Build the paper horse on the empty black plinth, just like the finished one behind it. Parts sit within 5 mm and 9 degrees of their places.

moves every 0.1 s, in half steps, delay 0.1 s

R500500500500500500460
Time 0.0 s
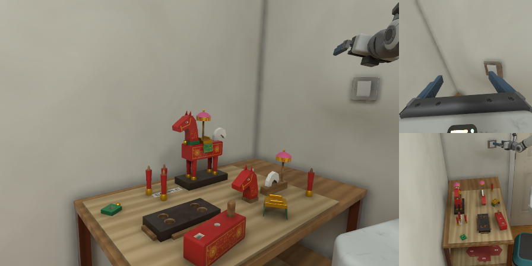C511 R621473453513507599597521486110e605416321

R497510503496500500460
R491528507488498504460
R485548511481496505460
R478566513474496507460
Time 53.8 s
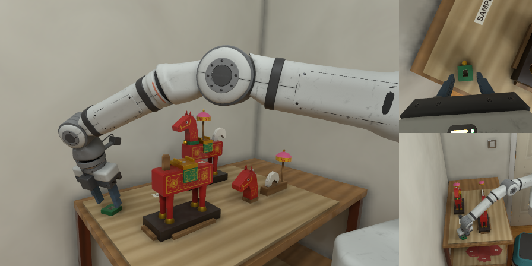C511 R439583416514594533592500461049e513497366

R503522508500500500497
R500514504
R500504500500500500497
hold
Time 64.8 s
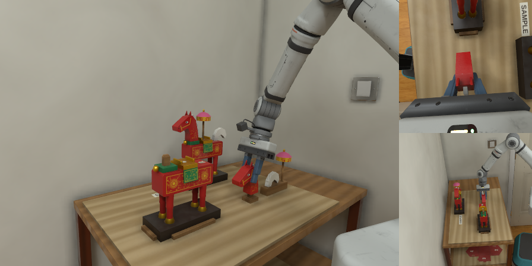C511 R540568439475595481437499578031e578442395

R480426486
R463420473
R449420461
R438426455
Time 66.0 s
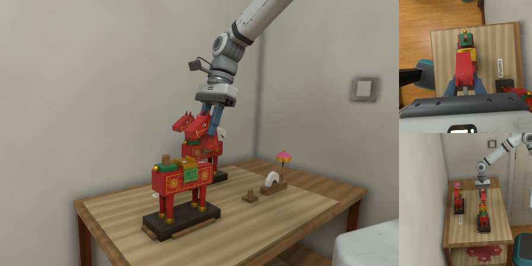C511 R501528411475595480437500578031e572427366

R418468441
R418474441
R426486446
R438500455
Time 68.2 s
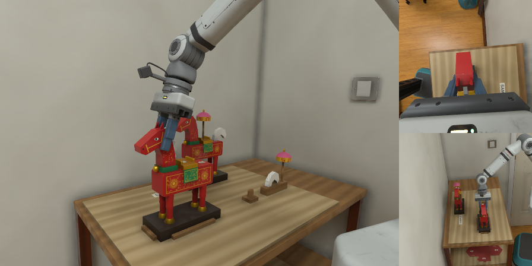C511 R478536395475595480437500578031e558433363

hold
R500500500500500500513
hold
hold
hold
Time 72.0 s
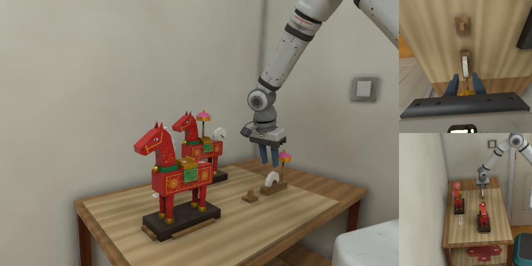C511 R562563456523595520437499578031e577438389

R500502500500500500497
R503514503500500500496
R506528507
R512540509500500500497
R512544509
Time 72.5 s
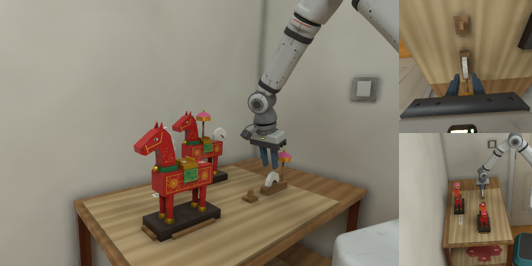C511 R563567457524595520437499578024e576441393

R510538508500500500497
R508530507500500500500
R507526505500500500497
R507522505
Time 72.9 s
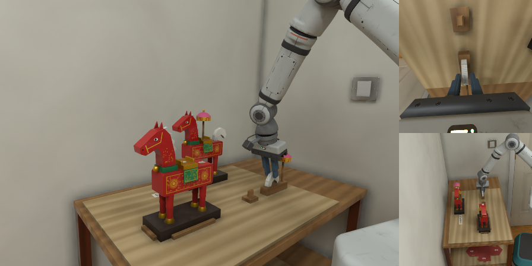C511 R565575459524595520437500578018e575446397

R504514501500500500497
hold
R500500500500500500497
hold
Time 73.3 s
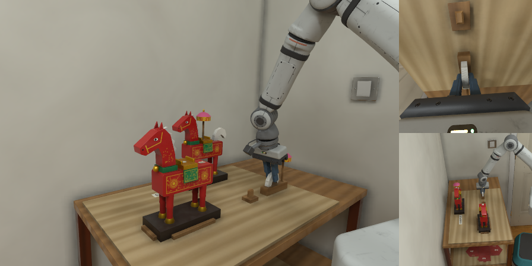C511 R566577459524595520437500578014e575447398

hold
hold
hold
R500480500
R498462499
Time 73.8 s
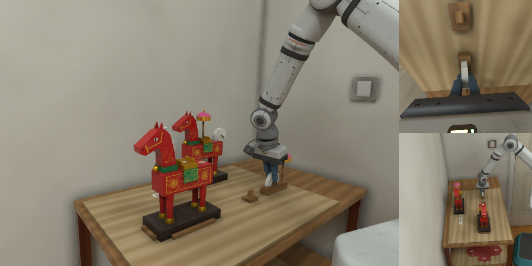C511 R566577460524595520437500578014e575447398

R492450493
R482448485
R461444472501500498500
R445442460
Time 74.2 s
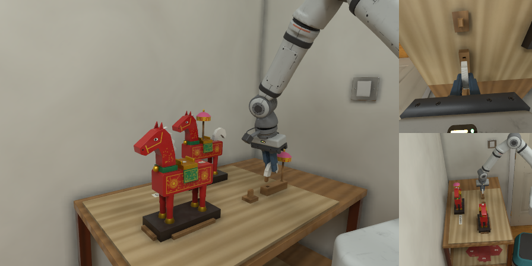C511 R563566457524595520437500578014e576441393

R433442453503502499500
R429442449503502499500
R426444448501500498500
R426446448501500498500
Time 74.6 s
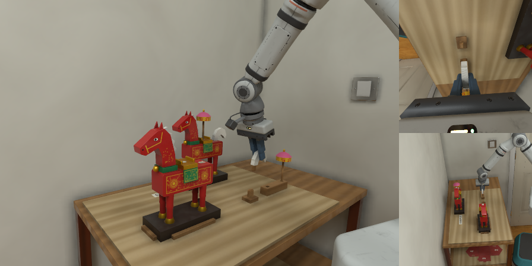C511 R546552446525594521437499578014e571434379

R424450447501500498500
R425452445501500498500
R425452445501500498500
R423454445501500498500
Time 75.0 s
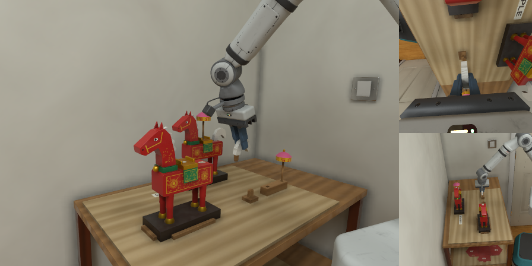C511 R532543436526594522437499578014e568431372

R421460444501500498500
R421466444503502499500
R429478449
R441492458
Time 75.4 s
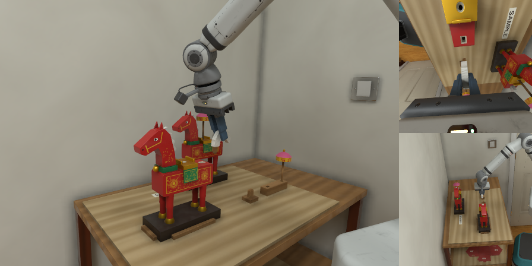C511 R515535424528593523438499578014e563431365

R461510472
R482524487
R494518498500500500500
R500506500
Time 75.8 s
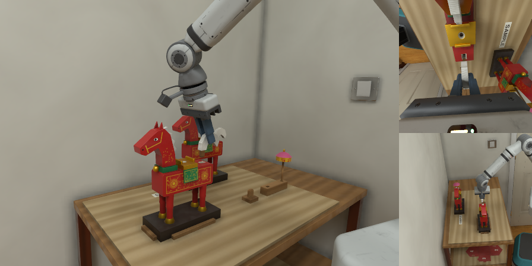C511 R508537419528593523438499578014e557433363

hold
hold
R502508501
R502516501
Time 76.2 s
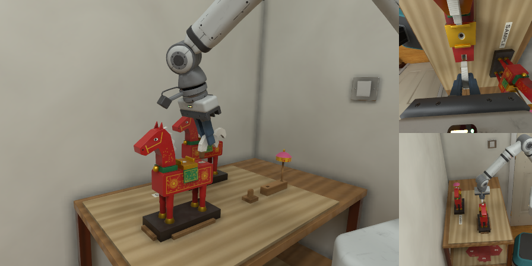C511 R508538419528593523438499578014e557434363

R500520500
R500522500
R500522500
R500520500
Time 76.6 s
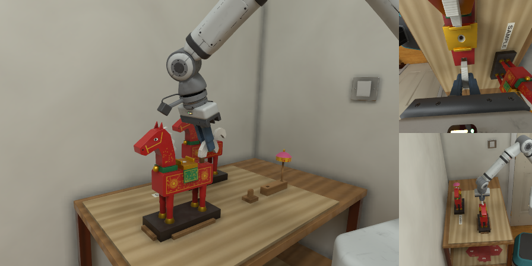C511 R508543419528593523438499578014e555435364

R500518500
R500512500
R500506500
hold
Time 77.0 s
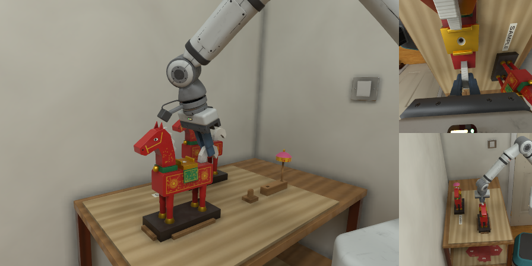C511 R508545419528593523438499578014e554436365

hold
R500502500500500500512
hold
hold
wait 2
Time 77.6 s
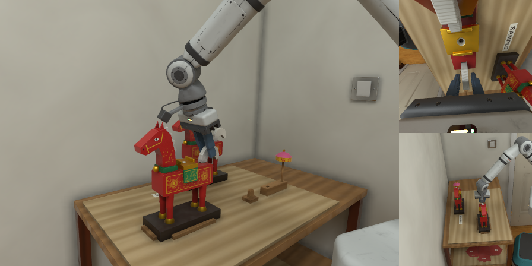C511 R508546419528593523438499578026e554436365

hold
R495480496
R489462489
R484446485
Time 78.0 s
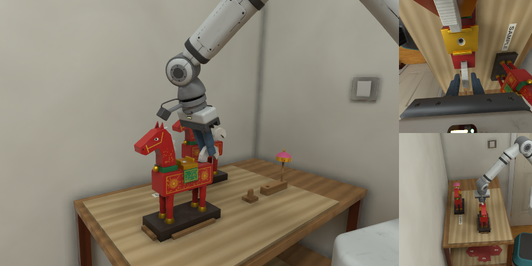C511 R507543419528593523438499578026e554436365

R488444487500502500497
R511456504497512503497
R540474524493522508500
R563488541491532512500
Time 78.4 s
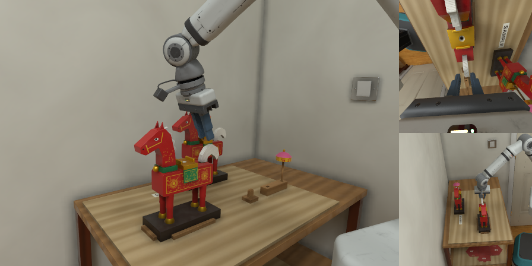C511 R509532419527594519445499583023e560432363

R578494549492540516500
R583500551493546519500
R584500554492548521500
R582502555494550521500
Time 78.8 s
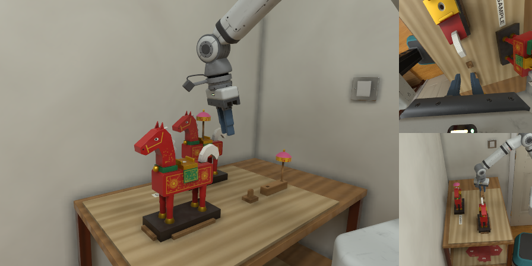C511 R526532429518598506474499597023e571429368

R580504554496552522500
R580506554498552523500
R579508556500552522500
R578508558504552523500
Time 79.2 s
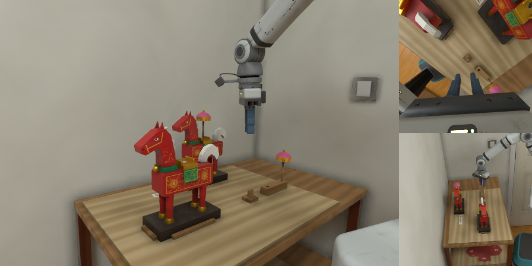C511 R544533441502600500513500599023e582427373

R578510558507552522500
R580510559507552520500
R580514561509550521500
R581518561512548520500
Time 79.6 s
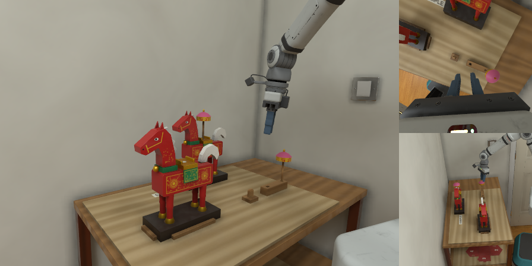C511 R561536454486599508550500587023e592426376

R582520559513546516500
R574526554512540513500
R560528545509534510500
R540528530508524507500
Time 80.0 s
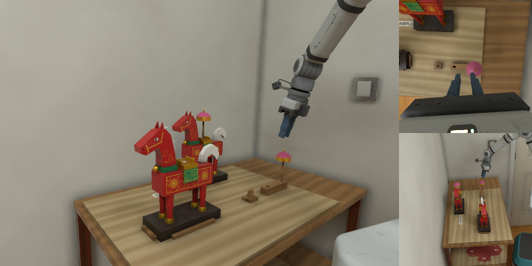C511 R575540464480596519571500570023e597428380

R521526517505516504500
R508516507
hold
hold
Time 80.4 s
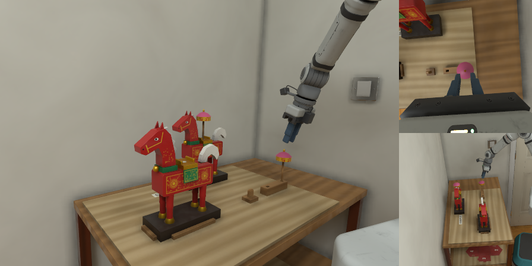C511 R579545468480595524578501563023e600430383

hold
hold
R497512501502500501497
R494526504502500501496
R493532506
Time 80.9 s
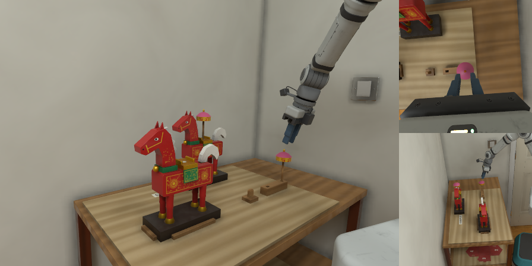C511 R579546468480595525578500563019e599430384

R495528509500500500497
R495524507
R496522505500500500497
R497512503
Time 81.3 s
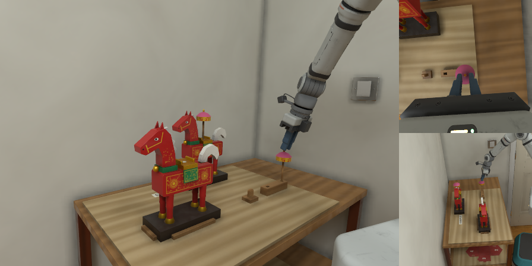C511 R578553470480595525578500563013e598433389

R497504501500500500497
hold
R501500498500500500497
hold
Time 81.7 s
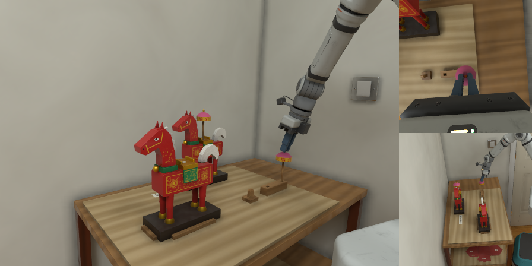C511 R578554470480595525578500563007e598434390

hold
hold
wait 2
R500480500
R498460499
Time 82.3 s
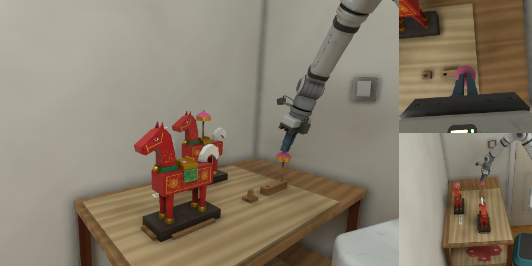C511 R578552470480595525578500563007e598433389

R492448493
R483446483
R465444463
R450444446
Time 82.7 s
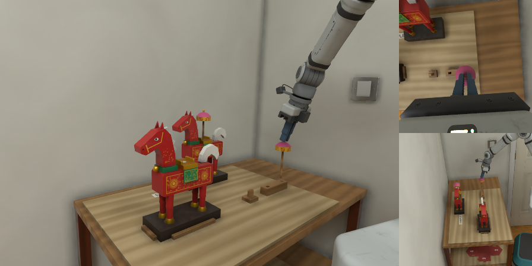C511 R574541466480595525578500562007e598428380

R437444435
R432446431500500500500
R430448430503500499500
R430450430
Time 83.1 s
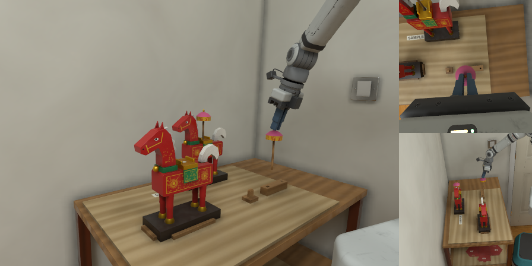C511 R561531454480595525578500562007e595423369

R428452432
R428452432
R428454432
R426456431
